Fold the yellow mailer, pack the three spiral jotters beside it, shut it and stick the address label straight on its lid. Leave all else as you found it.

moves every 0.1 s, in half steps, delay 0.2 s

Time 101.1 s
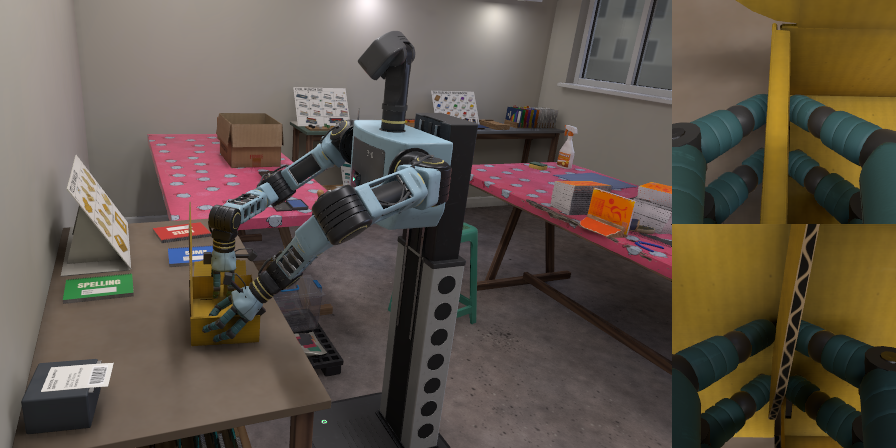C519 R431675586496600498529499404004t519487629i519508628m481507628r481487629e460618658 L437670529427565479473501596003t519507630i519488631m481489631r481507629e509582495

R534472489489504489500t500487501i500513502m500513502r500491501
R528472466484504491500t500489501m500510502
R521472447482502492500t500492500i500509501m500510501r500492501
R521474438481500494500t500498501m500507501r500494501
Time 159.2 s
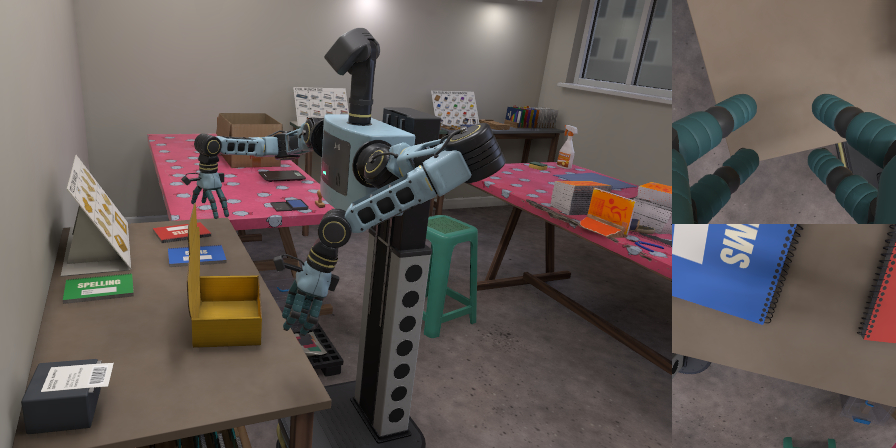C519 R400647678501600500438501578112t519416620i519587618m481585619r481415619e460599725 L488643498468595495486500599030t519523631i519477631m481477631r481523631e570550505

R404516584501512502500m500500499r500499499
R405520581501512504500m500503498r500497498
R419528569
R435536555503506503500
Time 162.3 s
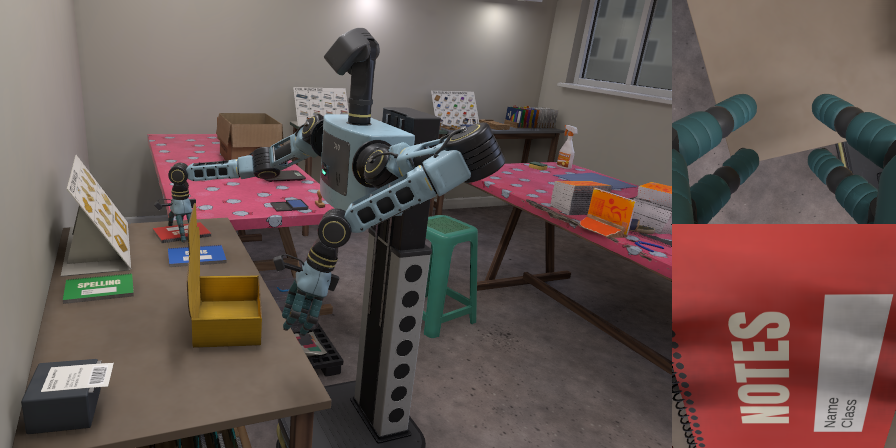C519 R370679703500600500448500585112t519415620i519584620m481585619r481415620e445610705 L488643498468595495486500599030t519523631i519477631m481477631r481523631e570550505

Rt500511507i500488508r500512508
Rt500512508i500490506m500490506r500511507
Rt500511507i500485507m500485507r500514507
Rt500514505i500497501m500486506r500515505
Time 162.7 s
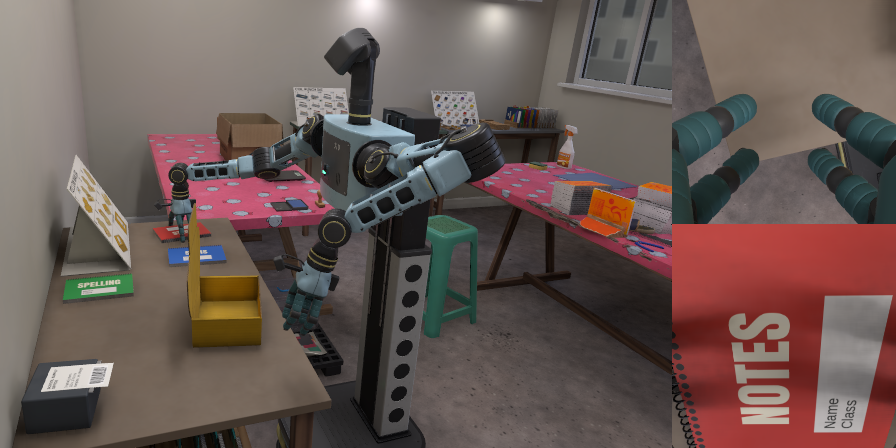C519 R370679703500600500448500585112t519423624i519578624m481578624r481422624e445610705 L488643498468595495486500599030t519523631i519477631m481477631r481523631e570550505

Rt500504501i500497501m500497501r500504501
Rt500514505i500481507m500481507r500519507
Rt500526508i500460510m500461510r500537509
Rt500536508i500446508m500446508r500553507
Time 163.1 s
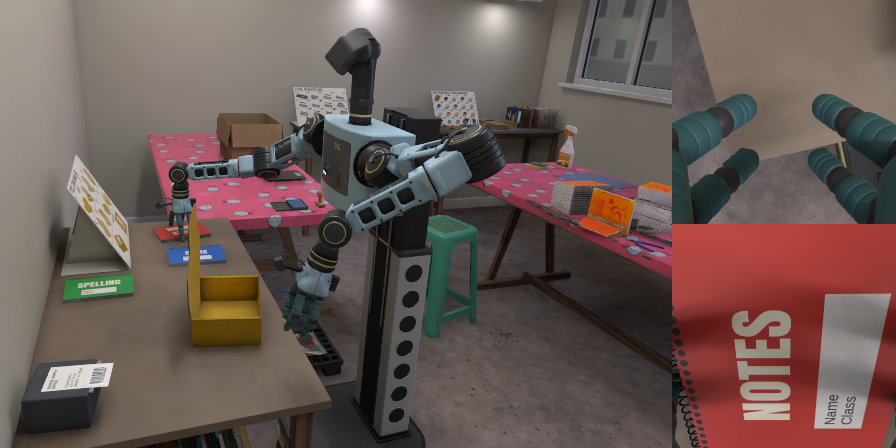C519 R370678703500600500448500585112t519427627i519576625m481575626r481427627e445610705 L488643498468595495486500599030t519523631i519477631m481477631r481523631e570550505

hold
hold
R501492502
R501472502
R501430502
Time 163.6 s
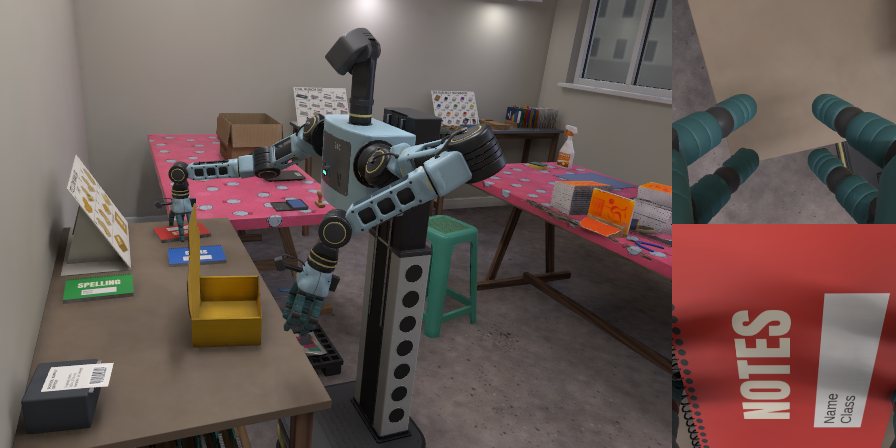C519 R370678703500600500448500585112t519429628i519573627m481573627r481429628e445610705 L488643498468595496486500599030t519523631i519477631m481477631r481523631e570550505

R503390501
R508368493
R512372476
R525404441e503478518
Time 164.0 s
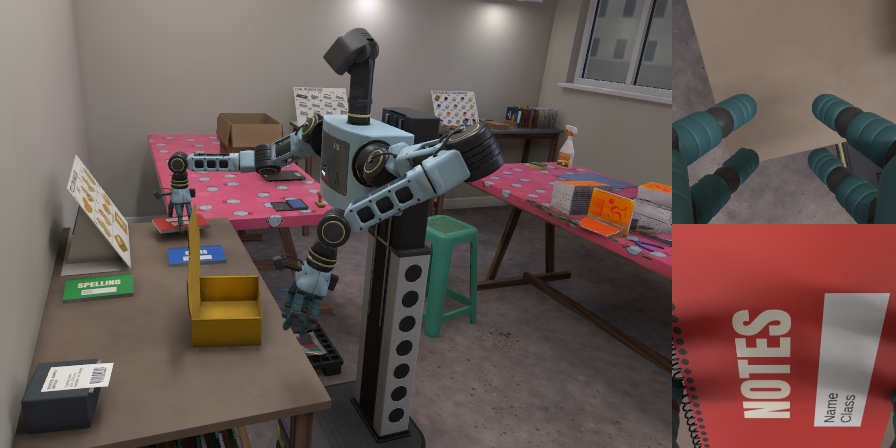C519 R369666703500600500448500585112t519429628i519573627m481573627r481429628e446608708 L488643498468595495486500599030t519523631i519477631m481477631r481523631e570550505

R536440405499498498500
R548466379499490498500
R553478370500478500500
R556484367500468500500
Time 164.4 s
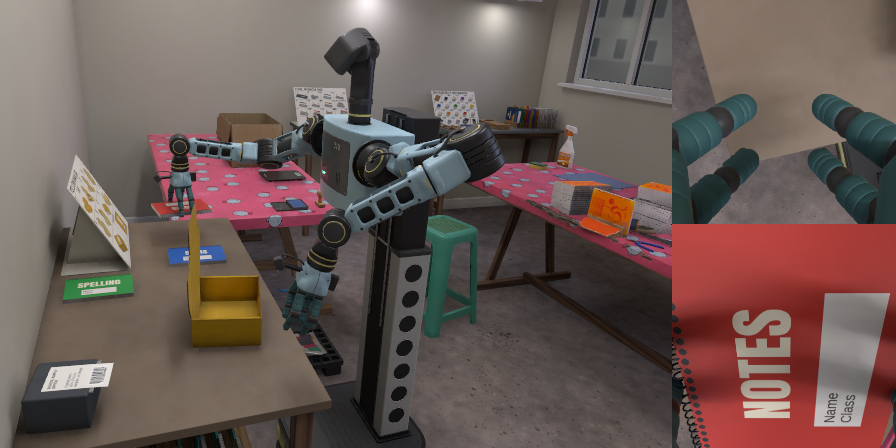C519 R373651692499600500447499585112t519429628i519573627m481573627r481429628e447604712 L488643498468595495486500599030t519523631i519477631m481477631r481523631e570550505

R560488366500460500500
R561490368498456501500
R563492367498454501500e485520465
R565492368499454503500e479510467
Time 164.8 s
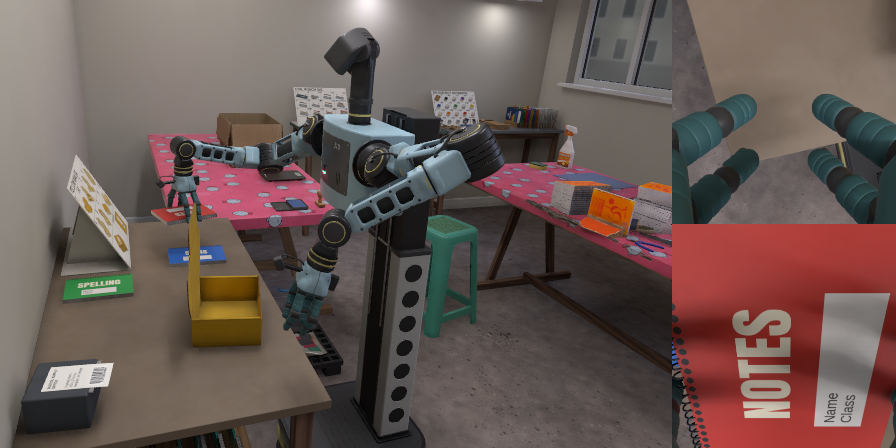C519 R383649670498600501432498574112t519429628i519573627m481573627r481429628e447607710 L488643498468595495486500599030t519523631i519477631m481477631r481523631e570549505

R569492371501454502500e475506462
R572492374501456502500e471500462
R578494378500456500500e471500458
R590496389498456501500e474496465
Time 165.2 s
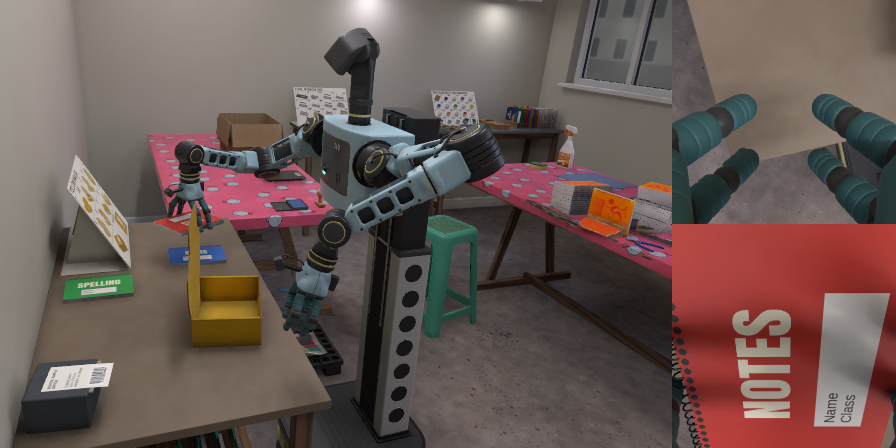C519 R393648648497600501415496553112t519429628i519573627m481573627r481429628e444610704 L488643498468595495486500599030t519523631i519477631m481477631r481523631e570550505

R602496403498454501500e479490474
R620496433499454503500e489486494
R632496458501454502500e500494504
R635498461500454500500i500447507r500550506e496498495
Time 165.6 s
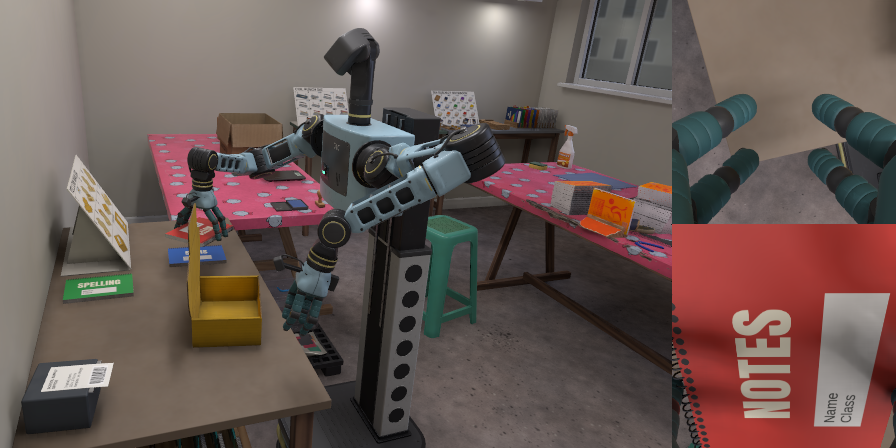C519 R408647629495600501405495530112t519429628i519573627m481573627r481429628e440609698 L488643498468595495486500599030t519523631i519477631m481477631r481523631e570550505

R625496446500454500500e482500468
R605492417500456500500e461492431
R583490393500456500500e448480398
R564486377500464500500e446466375
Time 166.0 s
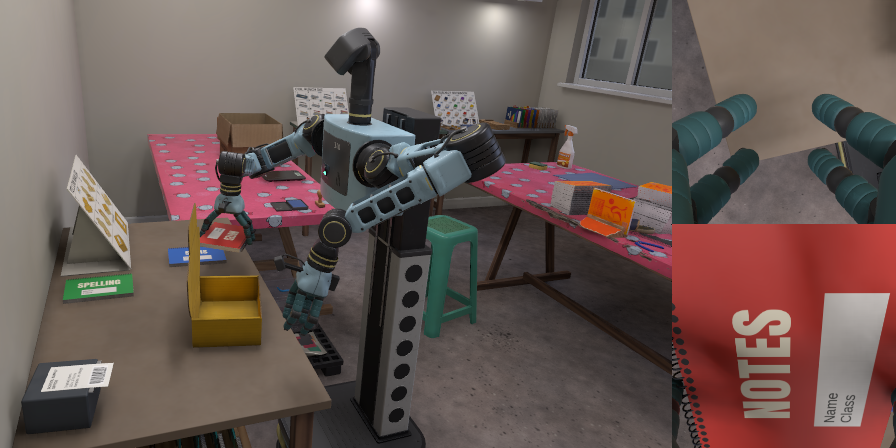C519 R429647621493600500400493504112t519429628i519573627m481573627r481429628e439609697 L488643498468595495486500599030t519523631i519477631m481477631r481523631e570549505

R550486367501474502500e452458362
R534488365497486514500e467458356
R523494363494492528500e486468356
R516500361492496540500e505478357
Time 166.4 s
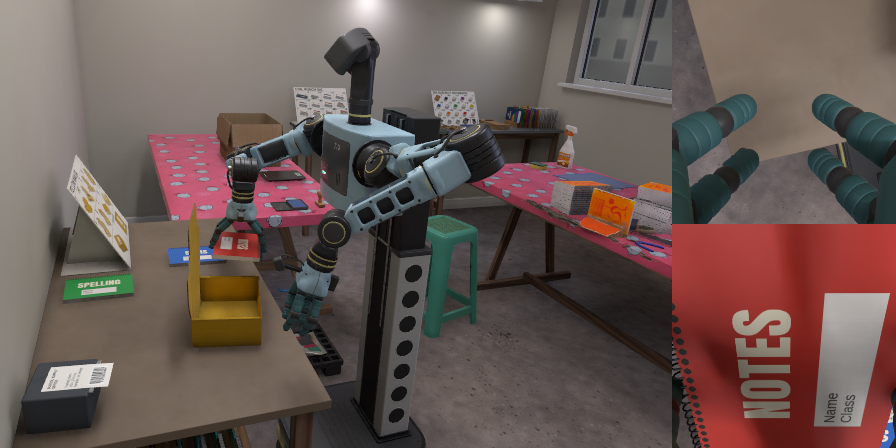C519 R440645600492600499402492484112t519429628i519573627m481573627r481429628e430604677 L488643498468595495486500599030t519523631i519477631m481477631r481523631e570550505

R513502365490498542500e521484359
R511502378492500540500e530484375
R509500396491500533500
R508498420491500527500
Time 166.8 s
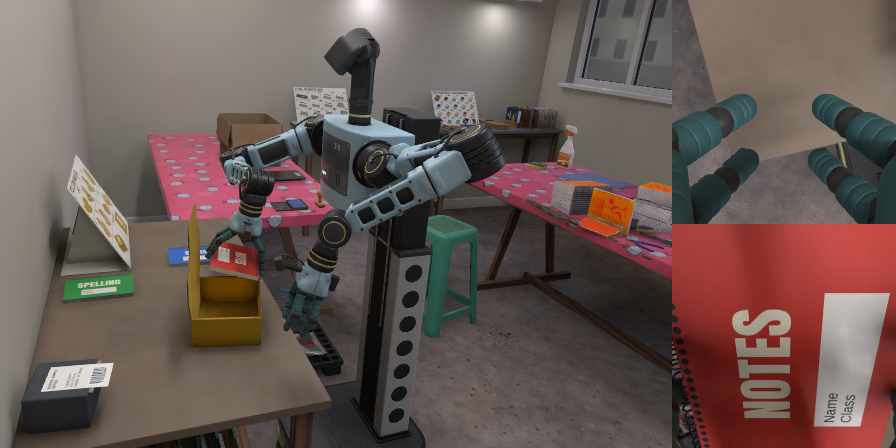C519 R442646577472596496405472483112t519429628i519573627m481573627r481429628e430600653 L488643498468595495486500599030t519523631i519477631m481477631r481523631e570549505

R506498442493498520500
R502498467494498513500
hold
hold
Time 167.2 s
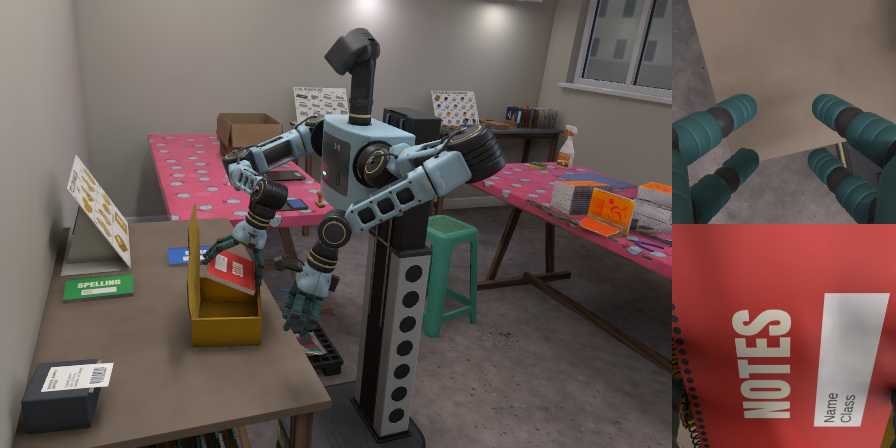C519 R442646563459591493411458484112t519429628i519573627m481573627r481429628e435598638 L488643498468595495486500599030t519523631i519477631m481477631r481523631e570549505

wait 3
Ri500446507r500549506
R502498506
hold
hold
